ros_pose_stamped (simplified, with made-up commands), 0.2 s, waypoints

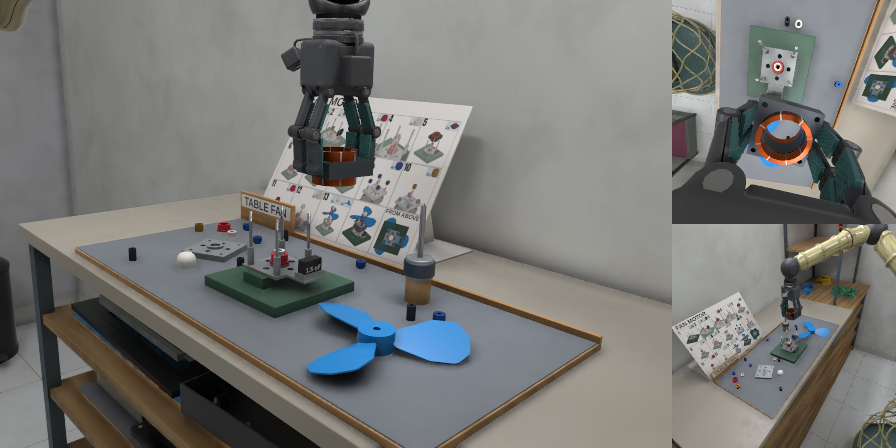R 721 -238 207, 0 0 -100, 93 -36 0, 71. Camera 52 -647 326, 83 50 -26, 52 -85 3
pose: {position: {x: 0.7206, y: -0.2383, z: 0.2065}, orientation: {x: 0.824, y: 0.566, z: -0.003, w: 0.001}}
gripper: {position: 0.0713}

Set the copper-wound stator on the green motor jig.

pose: {position: {x: 0.7168, y: -0.1899, z: 0.1948}, orientation: {x: 0.800, y: 0.600, z: 0.000, w: 0.001}}
gripper: {position: 0.0627}
